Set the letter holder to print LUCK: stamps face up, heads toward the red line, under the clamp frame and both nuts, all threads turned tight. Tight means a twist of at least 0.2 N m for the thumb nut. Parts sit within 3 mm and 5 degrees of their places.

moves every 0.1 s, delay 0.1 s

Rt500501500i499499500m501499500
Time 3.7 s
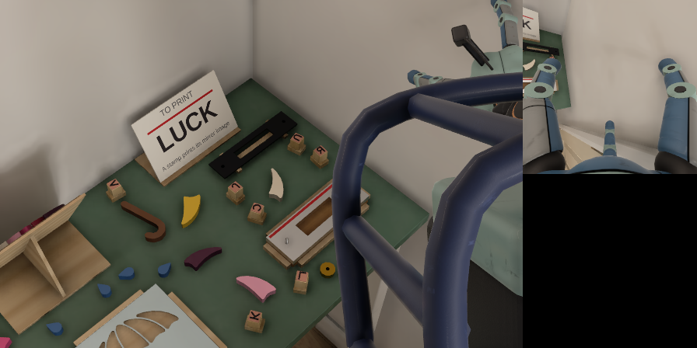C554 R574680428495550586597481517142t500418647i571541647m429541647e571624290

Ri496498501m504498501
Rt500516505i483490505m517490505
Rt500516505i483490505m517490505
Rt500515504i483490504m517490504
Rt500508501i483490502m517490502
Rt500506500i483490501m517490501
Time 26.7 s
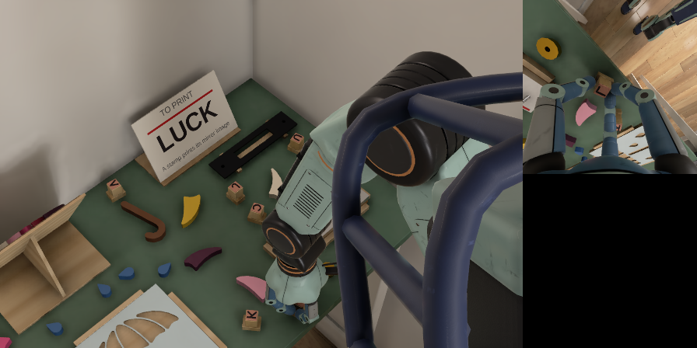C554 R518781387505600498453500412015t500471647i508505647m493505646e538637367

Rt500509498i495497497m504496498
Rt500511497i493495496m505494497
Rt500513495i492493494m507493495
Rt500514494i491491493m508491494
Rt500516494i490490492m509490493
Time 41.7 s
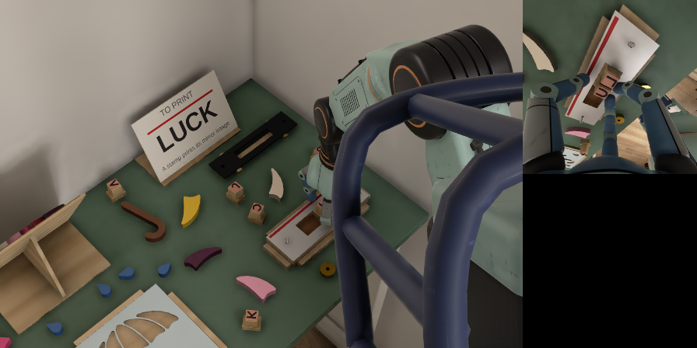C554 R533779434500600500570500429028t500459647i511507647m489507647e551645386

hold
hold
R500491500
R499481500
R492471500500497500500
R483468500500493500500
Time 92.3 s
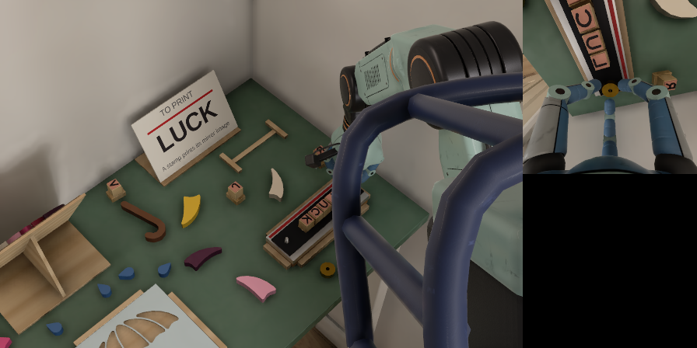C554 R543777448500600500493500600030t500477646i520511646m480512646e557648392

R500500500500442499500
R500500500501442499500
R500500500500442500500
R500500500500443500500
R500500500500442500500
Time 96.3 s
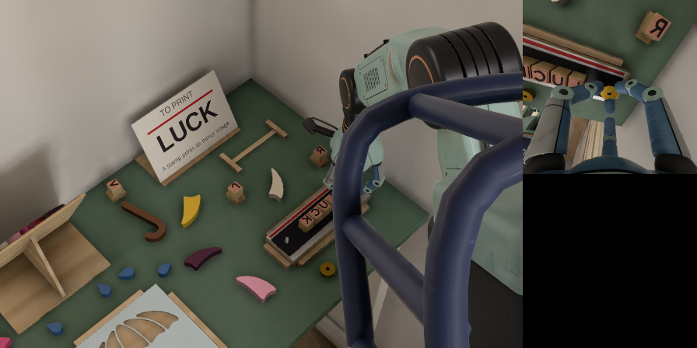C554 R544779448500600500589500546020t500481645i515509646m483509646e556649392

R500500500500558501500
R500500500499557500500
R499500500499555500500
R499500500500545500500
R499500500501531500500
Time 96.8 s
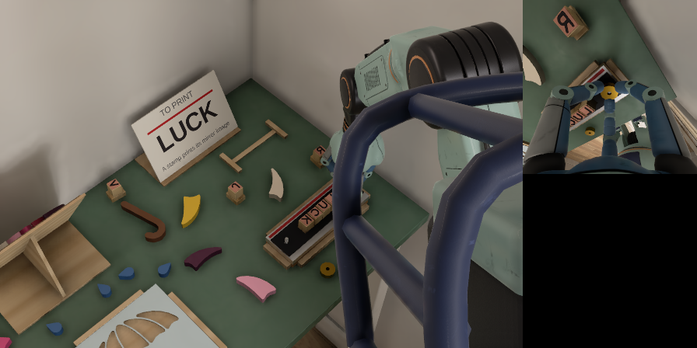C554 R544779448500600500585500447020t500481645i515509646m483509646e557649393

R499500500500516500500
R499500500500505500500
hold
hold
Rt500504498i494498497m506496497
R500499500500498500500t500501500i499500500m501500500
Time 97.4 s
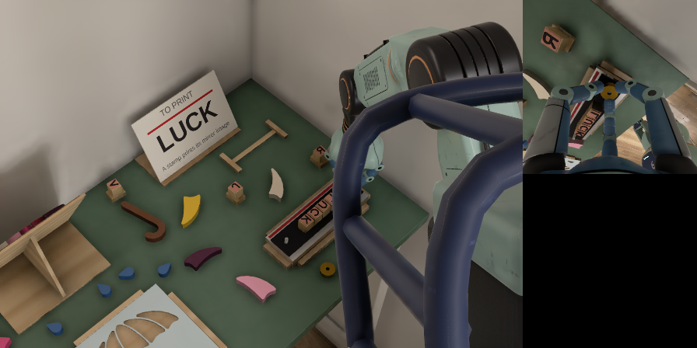C554 R544779448500600500572500430020t500481645i515509646m483509646e556649392

R500497500500487500500t500498500i502501500m498501500
R500495500500474500500t500498500
R500496500500461500500
R500498500500453500500
R500500500500449500500i502501500m499501500
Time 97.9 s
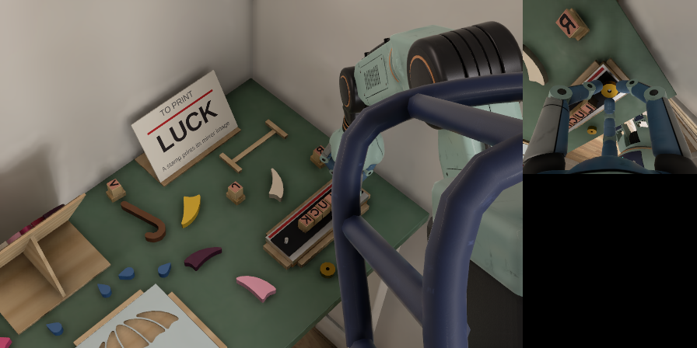C554 R543777448500600500592500460025t500479646i517510646m481510646e557648392

R500500500500448500500t500499501i503502501
R500500500500448500500t500498501
R500500500500448500500m499501501
R500500500500448500500
R500500500501447500500i501500500
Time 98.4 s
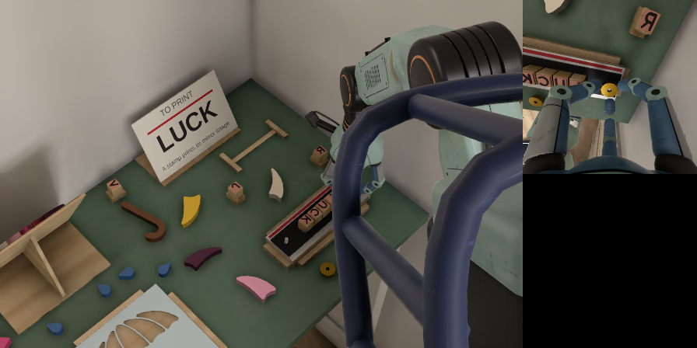C554 R543777448500600500585500553029t500477646i519511646m480511646e557649392

R500500500501447500500
R500500500500448499500
R500500500500448499500
R500500500500447500500
R500500500500448500500
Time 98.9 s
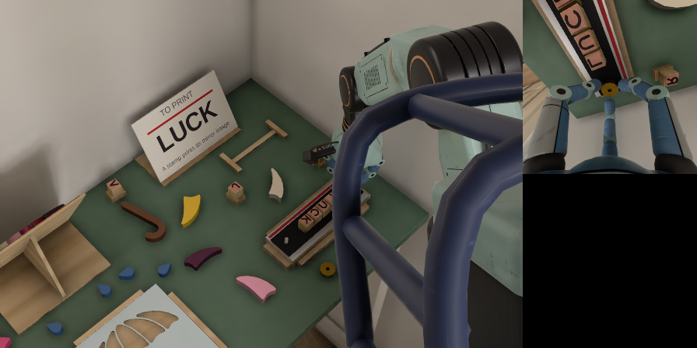C554 R543777448500600500504500600030t500477646i520511647m480512647e557648392

R500501500500451499500
R500502500500459499500
R500503500500470500500
R500502500500484500500
hold
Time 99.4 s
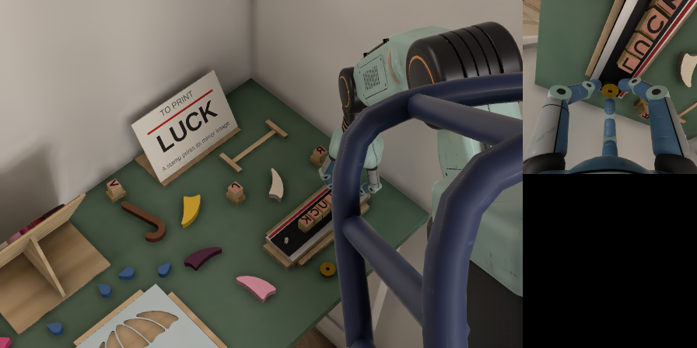C554 R543778448500600500430500572030t500477646i520511647m480512647e557649392

hold
Rt500505500i496498500m505497500
R500501500
Rt500505500i496498500
R500502500500502500500t500501499i498499499m503499498
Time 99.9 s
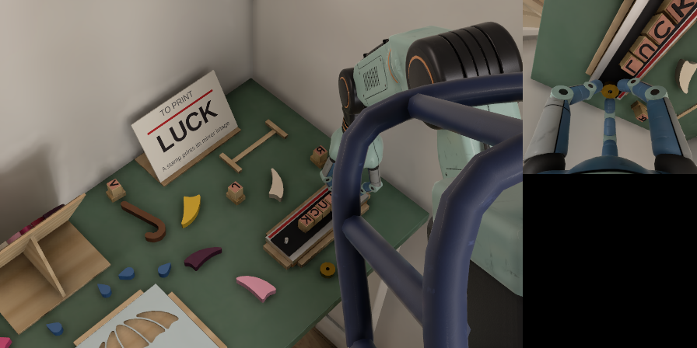C554 R543778448500600500427500568024t500480647i518510647m483510647e556649392

R499502500500513500500t500504497i494496496m506496496
R499501500500526500500t500508496i489494494m510494494
R500500500500538501500
R500500500500547501500t500506498i492498497m508495496
R500500501500551500500t500507497i490497496m509494495
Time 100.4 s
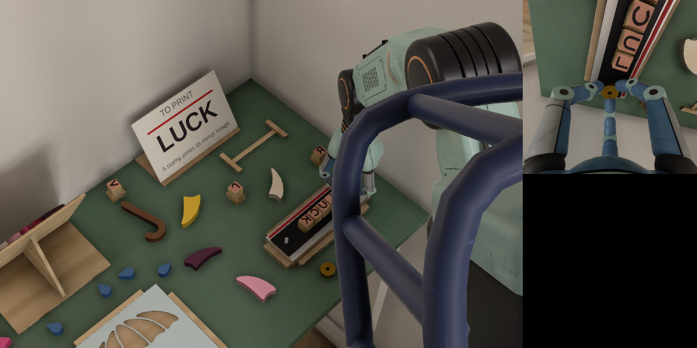C554 R543779448500600500456500590021t500481646i517508645m484509646e556649392

R500500501500552500500t500508497i489496496m510493495
R500500500500552500500t500509496i487496494m511492494
R500500500500553501500
R500500500500552501500
R501500500500552500500
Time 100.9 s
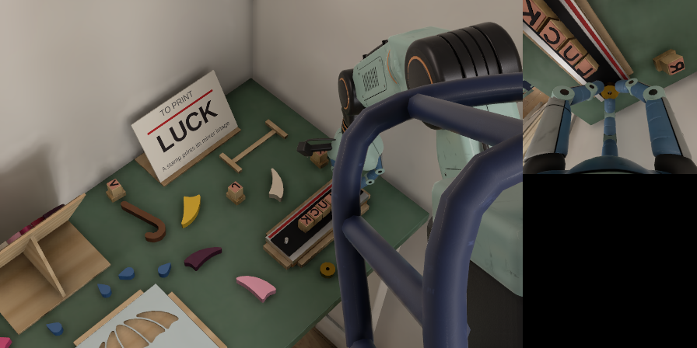C554 R543779448500600500549500587020t500482646i516508645m484509646e556649392

R500500500500551500500
R500500500500552500500
R500500500500552501500
R500500500500552501500
R500500500500552500500
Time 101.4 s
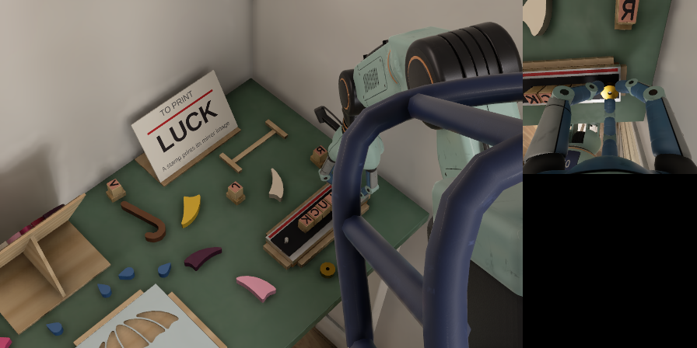C554 R543779448500600500600500509020t500482646i516508645m484509646e556649392

R500500500500550500500
R500500500500541500500
R500500500500529500500
R500500500500515500500t500507497i490497496m509493495
R500500500500505500500t500506497i492499497m507494496
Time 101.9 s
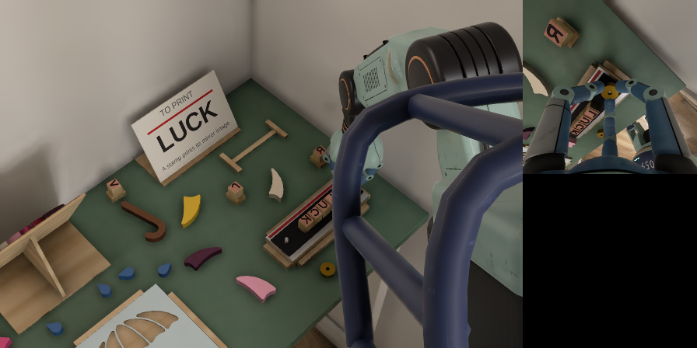C554 R543779448500600500575500434020t500482646i516508645m484509646e556649392

Rt500506498
hold
Rt500504498i494498498m506495497
Rt500501499i498499499m502498499
R500499500500498500500t500499500i501500500m499501500
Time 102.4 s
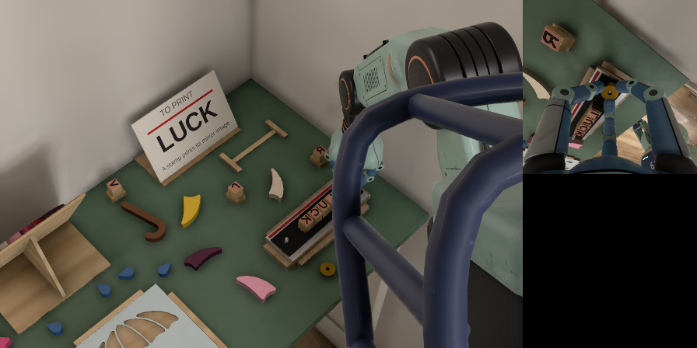C554 R543779448500600500573500431021t500481646i516509646m483509646e556649392

R500497500500487500500t500498500i502501500m498501500
R500495500500474500500
R500496500500462500500
R500498500500453500500t500499500i501501500m499501500
R500500500500449500500t500498500i501501500
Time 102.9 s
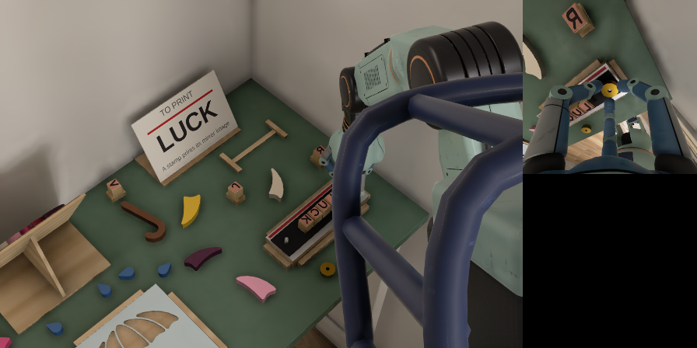C554 R543777448500600500598500478026t500479646i518510646m481510646e557648392

R500500500500448500500i502501501
R500500500500449500500t500498501m499501501
R500500500500447500500
R500500500501448500500i501501500
R500500500501448500500
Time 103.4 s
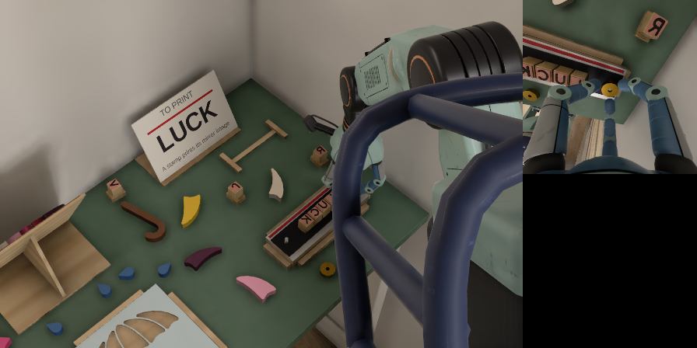C554 R543777448500600500579500561030t500476647i520511647m480511647e557649392

R500500500500448499500
R500500500500447499500
R500500501500448500500
R500500500500449500500
R500501500500448500500
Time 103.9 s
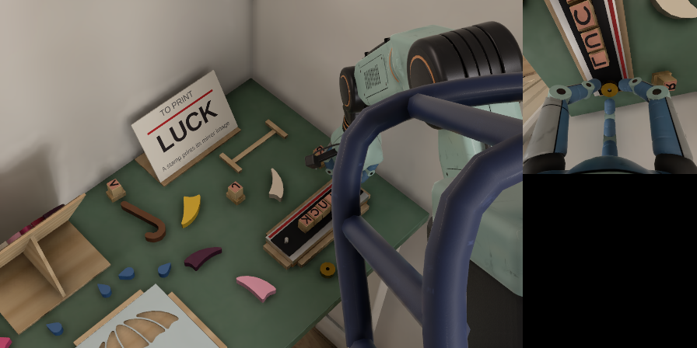C554 R543777448500600500494500600031t500476647i520512646m480512647e557648392

R500501500500449499500
R500502500500459499500
R499502500500471500500
R500502500500484500500
hold
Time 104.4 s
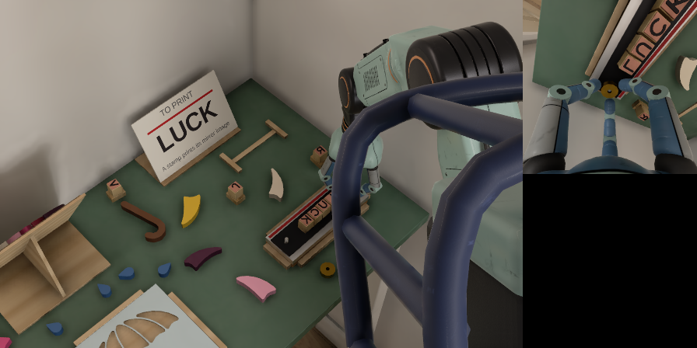C554 R543778448500600500427500569031t500476647i520512646m480512647e556649392

R500500500
hold
Rt500506500i496498500m505497500
R500501500
Rt500506500i496498500
R500501500t500502499i499499500m502499499
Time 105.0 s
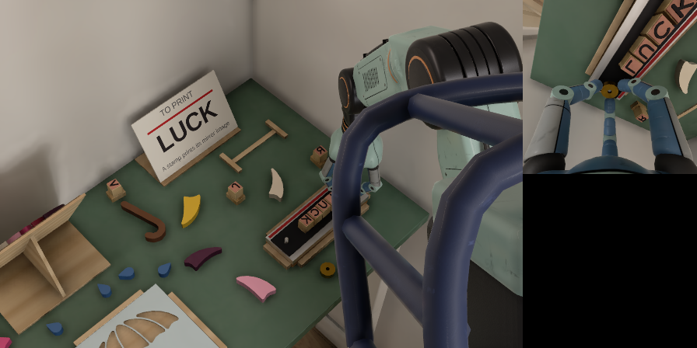C554 R543778448500600500427500568025t500480647i518511647m483510647e556649392

R500502500t500506497i494496497m507496496
Rt500510495i489493494m512493493
R500501500500502500500t500510495i488493493m513493493
R500500500500513500500t500512495i486492493m515491492
R500500501500525500500t500513494i484492492m516490491
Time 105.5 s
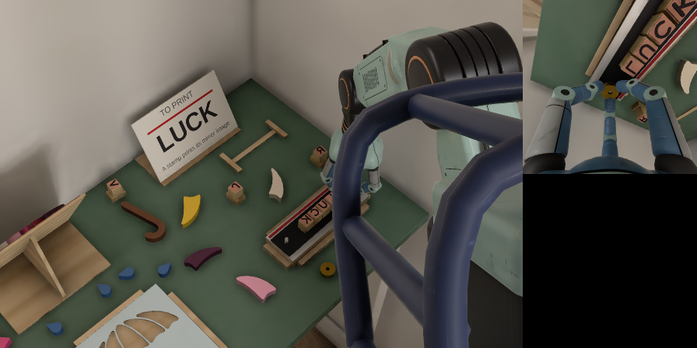C554 R543779447500600500432501574020t500482646i517509646m485510646e556649392

R500500501500532501500t500514494i483492491m517488490
R499500500500535501500t500514493
R500500500500537500500
R500500500500537500500i483493491m516489490
R500500500500536500500
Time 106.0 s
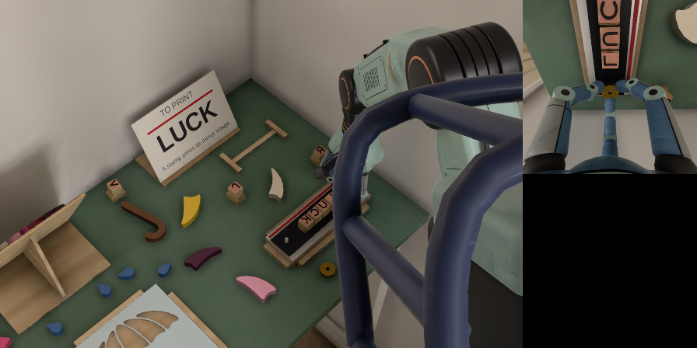C554 R543779448500600500490500600020t500482646i517509646m485509646e556649392

R500500501500536500500
R500500501500536500500
R500500500500537501500
R500500500500537501500
R500500500500536500500
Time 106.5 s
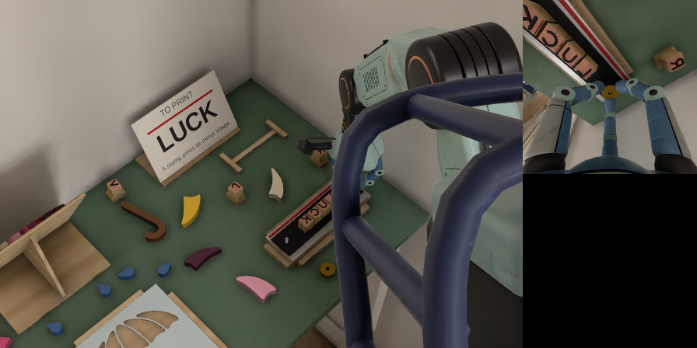C554 R543779448500600500550501587020t500482646i516509646m485509646e556649393

R500500500500536500500
R500500500500536500500
R500500500500536500500t500513494i482493491m516488490
R500500500500536500500
R500500500500537500500
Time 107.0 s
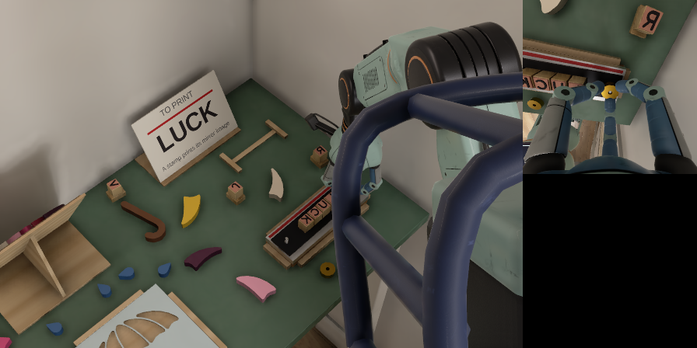C554 R543779448500600500595500530020t500482646i516509646m485509646e556649392

R500500500500537500500
R500500500500537500500
R501500500500537500500
R501500500500537500500
R500500500500535500500i482495491m515487490
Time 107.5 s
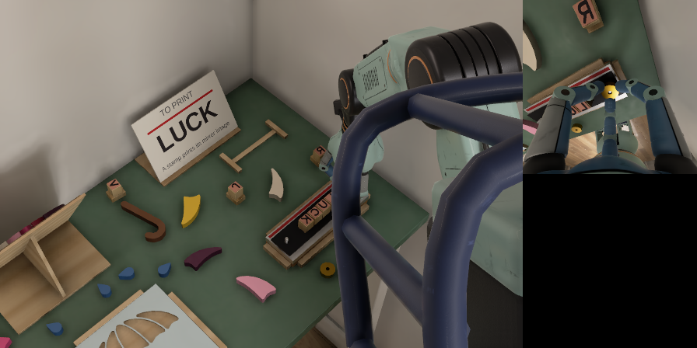C554 R543779448500600500595500469020t500482646i517508646m485509646e556649393

R500500500500532500500
R500500500500526500500
R500500500501515500500
R500500500501506500500i480496491m514485490
R500500500500500500500
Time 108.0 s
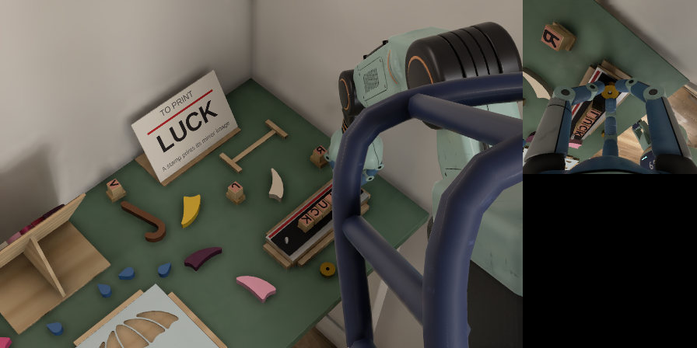C554 R543779448500600501573500431020t500482646i517508646m486510646e556649392

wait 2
R500500500500500500500i480497490m513484490
hold
Rt500511495i483497492m512487492
Rt500505498i493499497m505494497
R500499500500500500500t500499500i501500500m500501500
R500497500500490500500t500497500i502501500m498501500
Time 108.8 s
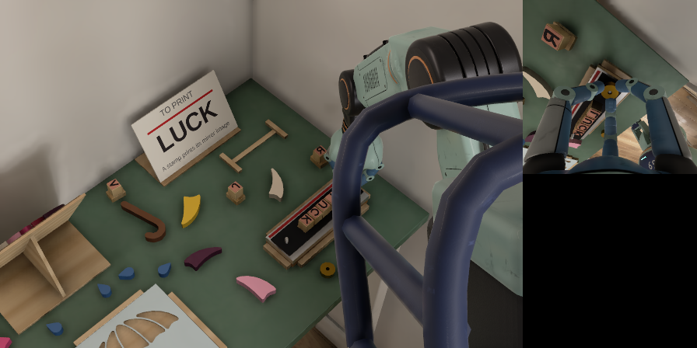C554 R543779448500600500574500433022t500481646i518508646m485511646e556649392

R500495500500477500500t500497500i502502500m497501500
R500496500500465500500
R500498500500455500500m498501500
R500500500500450500500t500499500m498500500
R500501500500450500500t500498500i500501500m498500500
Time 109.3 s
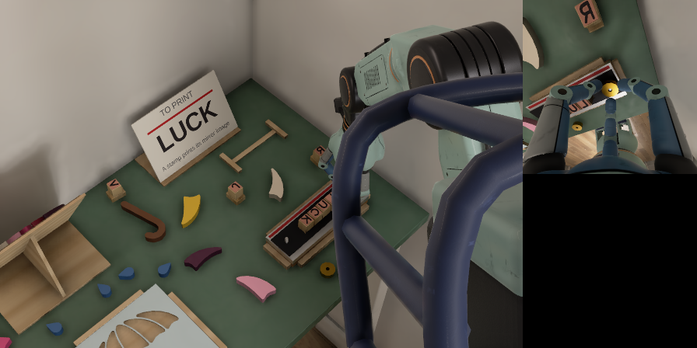C554 R543777448500600500599500485027t500479646i520510646m482512646e557649392

R500502500501457500500
R500502500501468500500
R500502500500482500500i500501500m499500500
R500501500500493500500
hold
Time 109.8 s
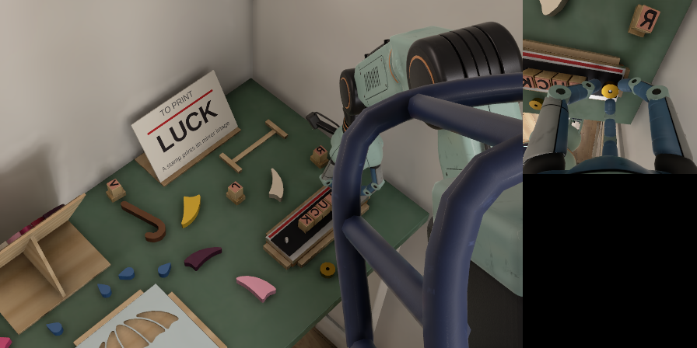C554 R543778448500600500591500542030t500477646i520511646m480512646e557649392

hold
R500501500t500503500i498499500m502498500
Rt500504500i497498500m504498500
R500502500t500504500
Rt500504500i497498500m504498500
Rt500502499m502498499
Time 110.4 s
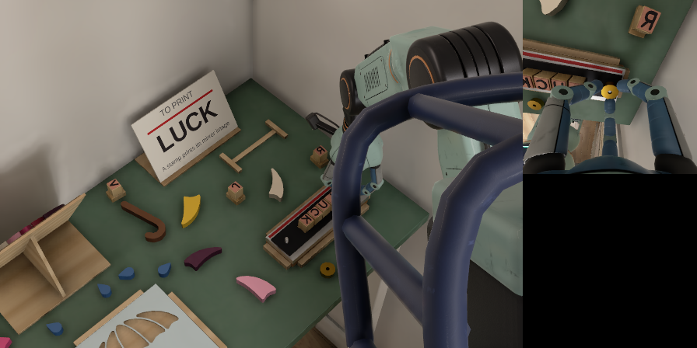C554 R543779448500600501591500542025t500480646i518510646m482510646e557649392

Rt500506497i492496496m508495496
Rt500511495i487493493m514491492
Rt500511495i486492492m514492492
Rt500511495m514492492
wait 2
R500500500500502499500
R500500500500514500500
R500500500500526500500
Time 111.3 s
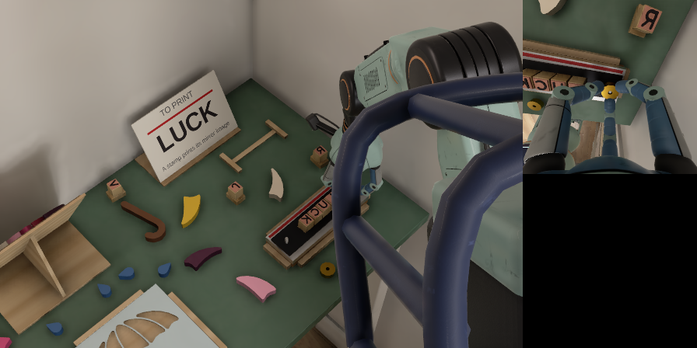C554 R543779448500600500591500541020t500482646i516509645m484509645e556649392

R501500500499532500500
R500500500499531500500i485496493m512489493
R500499500500519500500
R500499500501507500500t500512494i481499492m512484491
Rt500513493i479499490m514482489
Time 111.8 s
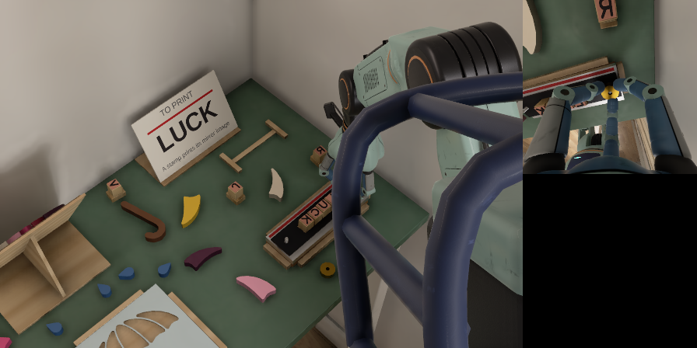C554 R543779448500600500600500495020t500483645i517504645m487513645e556649392

Rt500515493i477498489m515480488
Ri476499489
Rm515479488
Ri476500489
Rm515478487
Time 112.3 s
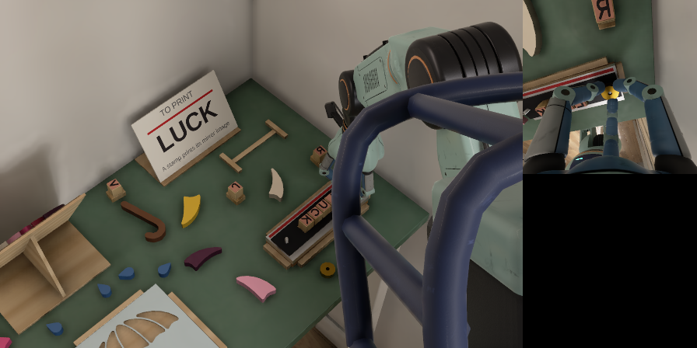C554 R543779448500600500600500494019t500483645i516505645m486513645e556649392

Ri476501489m514478488
hold
hold
R500499499500506500500t500514493i477502489m514478488
R500499499500511500500
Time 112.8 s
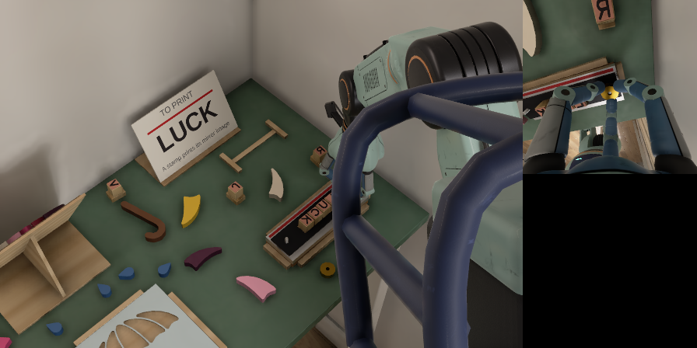C554 R543779448500600500600500493019t500483645i516505645m485512646e556649392

R500499499500514500500t501513493i477503489m513477487
R500499499500513500500
R500499499500509500500
Rt501514493i476504489m513477487
hold
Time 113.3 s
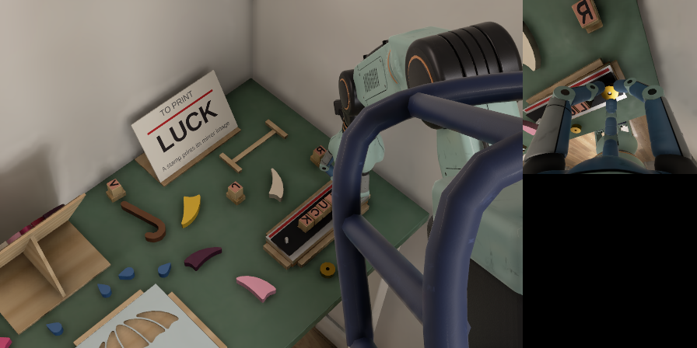C554 R544779448500600500597500475019t500483645i516506645m485511646e556649392

hold
R500498499t500507496i488500495m509489494
Rt500499500i500499500m501500500
R500498499t500498500i502501500m499501500
R500496499t500496500i503503500m496502500
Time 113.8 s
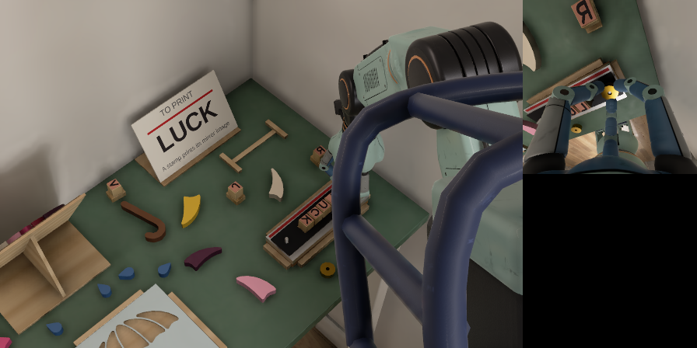C554 R544779448500600500597500475022t500481646i518505645m485513646e556649392

R500489500t500494500i504505500m494501500
R500481499500498500500t500494501i505507501m494501501
R499474496500491500500i503505501m496500500
R497472491500482500500
R496482486502470500500t500499500m499500500
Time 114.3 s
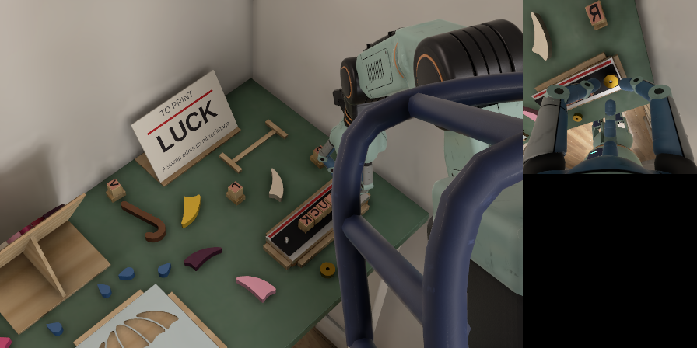C554 R543769446500600501599500484035t500475646i522512646m478513646e557645388

R495494482504461500500t500499500
R494500479508457499500
R494500479511456498500m499500500
R494500478513454497500
R495500478514455496500
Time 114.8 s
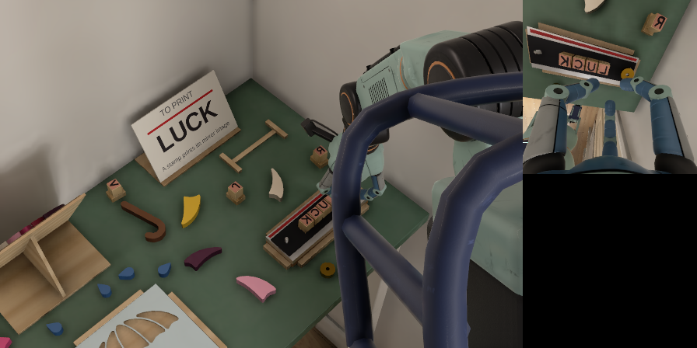C554 R540766437497599514583495555036t500474646i522513646m477513646e557636378

R495500478512455494500
R494500479510455492500
R494500480506455491500
R494500479503456489500
R494501480502457489500
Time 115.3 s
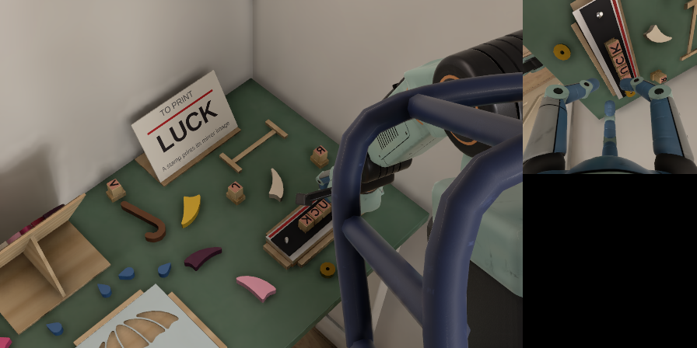C554 R537766425492596526512475596036t500474646i522513646m477513646e558630368

R493500479501455489500
R493500480498455488500
R493500480496455488500
R494500481493456489500
R494502482491459490500
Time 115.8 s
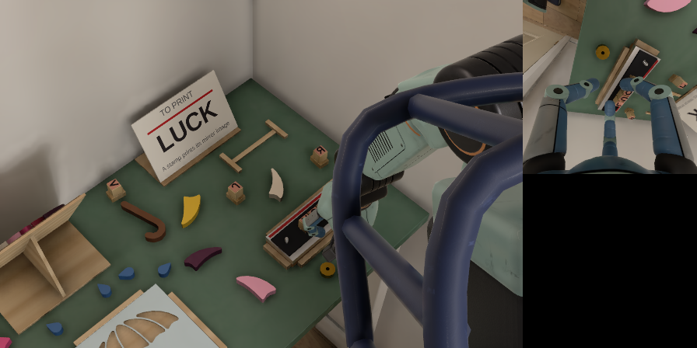C554 R534766414493598517432483571036t500474646i522513646m477513646e557629364

R495511486491466492500
R496520490492474494500
R497522495493485496500
R499517498496495498500
R500510499
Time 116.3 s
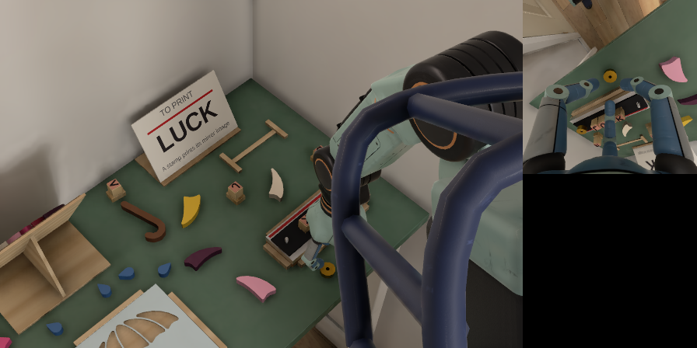C554 R532774408500600501406500533036t500474646i522513646m477513646e552633370

R500503500499500500500
hold
hold
hold
hold
R500506500
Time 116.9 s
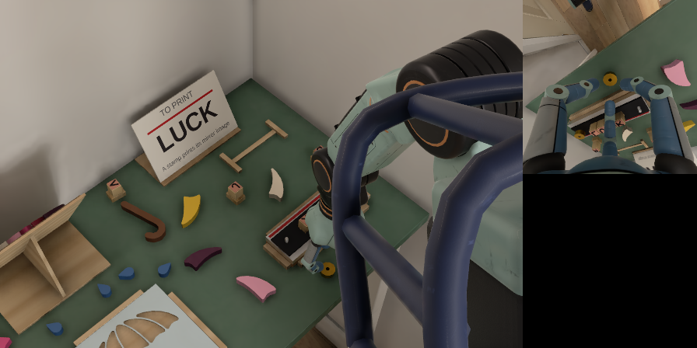C554 R532775408500600500405500533036t500474646i522513646m477513646e550635372

R500513500
R500518500
R500519500
R500516500
R500511500
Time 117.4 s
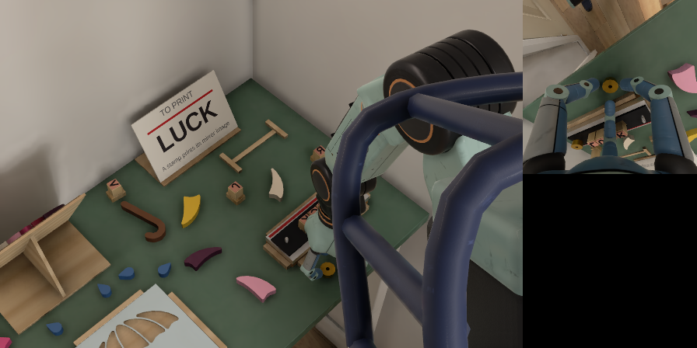C554 R532782408500600499406500533036t500474646i522513646m477513646e548639377

R500505500
hold
hold
Rt500506500i496498500m505497500
Rt500503500i499500500m501499500
Rt500505498i494497498m506496498
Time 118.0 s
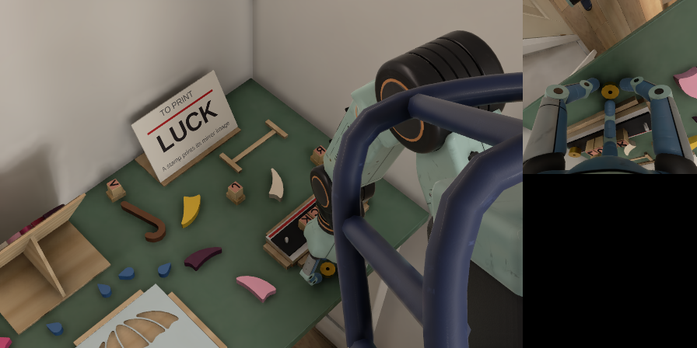C554 R532785408500600500406500533035t500475646i522512646m477513646e547641379

Rt500505500i497498500m504498500
Rt500504501
Rt500502501i498499501m502499501
Rt500498500i497498500m504498500
Rt500502499i500499500m501499500
Rt500506498i495497498m506497498
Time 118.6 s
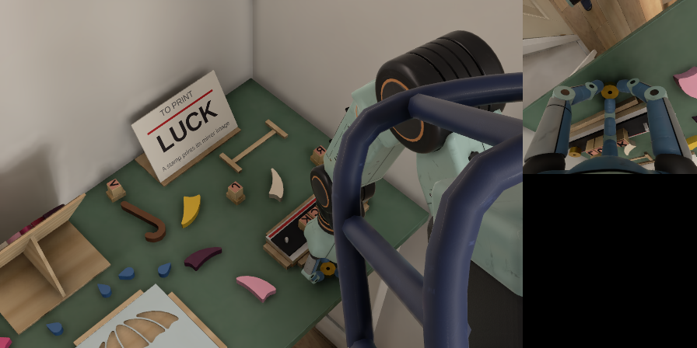C554 R532785408500600500406500533024t500480647i518510646m483510647e547641379

Rt500511496i490494495m511494494
R500499500t500512495i487493493m514492492
R500491500i487493493
R499481500500499500500m512492493
R498469500500494500500
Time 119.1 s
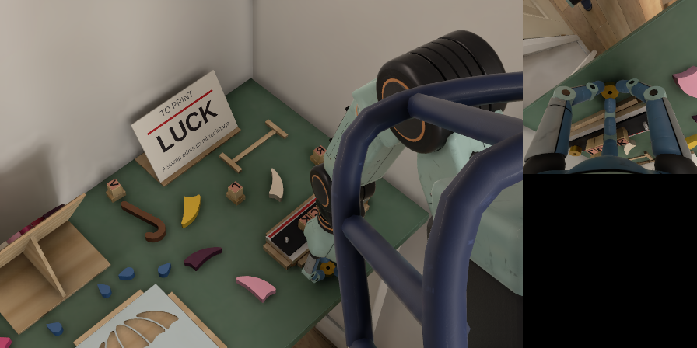C554 R532784408500600499406500533021t500482646i517509646m485510646e547640378

R496462501500486500500
R493470504501474500500
R490486506503463501500
R488495507504457501500
R487498506506456501500
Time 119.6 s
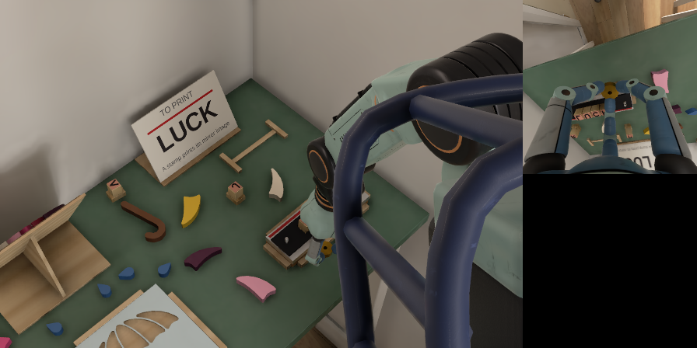C554 R529769409499600502400499496021t500482646i516509646m484509646e552632368

R487500506507455500500
R488500506507455499500
R488500507505455498500
R487500507503455497500
R487500507501455496500
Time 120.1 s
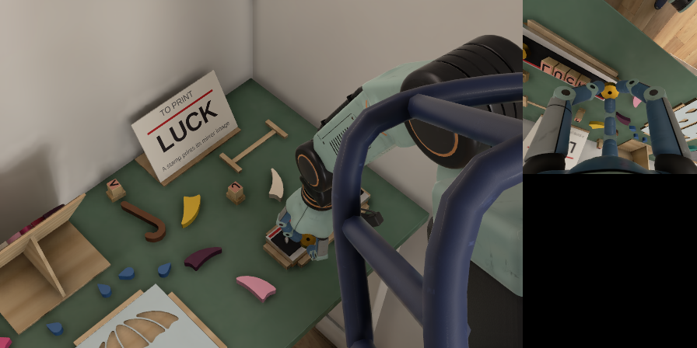C554 R521769413495599509443505418021t500482646i516509646m484509646e549633368

R487499507499455495500
R488499507498457494500
R488501506497459495500
R490503505496466496500
R493506504497475497500
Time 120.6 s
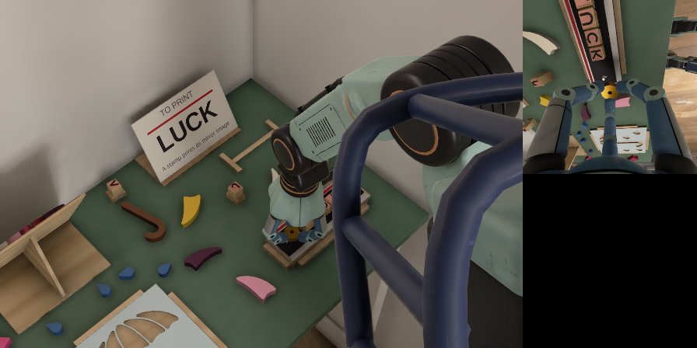C554 R515769416498600503513503401021t500482646i516509646m484509646e546636371

R496509503499485499500
R498512502500493500500i488495494m513493493
R500508501
hold
hold
